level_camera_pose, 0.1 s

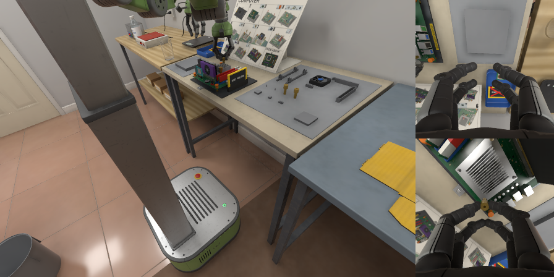R 37 320 946, -1 100 0, -100 -1 5, 9, tips 18 -12 146, 18 13 146, -18 6 143, -18 -5 143. L -90 241 1114, 0 100 0, -56 0 83, 28, tips 18 22 146, 18 -22 147, -18 -23 147, -18 22 146. Base. Camera 1193, -9 66 74, 99 13 0
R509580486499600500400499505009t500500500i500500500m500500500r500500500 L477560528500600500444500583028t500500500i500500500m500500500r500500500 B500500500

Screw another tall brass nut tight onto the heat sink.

R511580486499600500416499554000t500513494i500481492m500488494r500512494 Li500501500
